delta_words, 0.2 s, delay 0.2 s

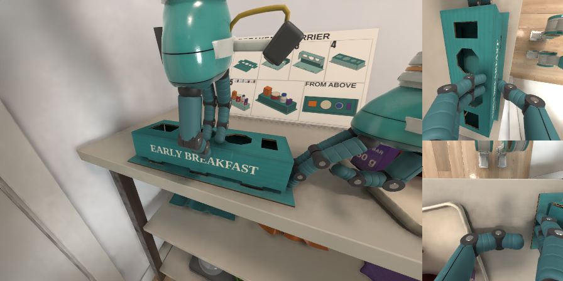R 202 166 147, -10 99 4, -94 -11 33, 36, tips 0 28 105, 12 81 143, -12 81 144. L -4 98 181, 6 98 21, -34 21 -92, 19, tips 0 16 146, 12 -19 146, -12 -21 147. Base. Head 20 28. Camera 170, 0 47 88, 100 0 0

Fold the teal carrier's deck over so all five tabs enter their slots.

R right 9 up 7 near 4 tipnear 1 tipright 2 close 2t500500500i500500501m500499500 L down 1 away 1 tipaway 0 close 1t500500500i500499501m500503499 B500500500 E501500
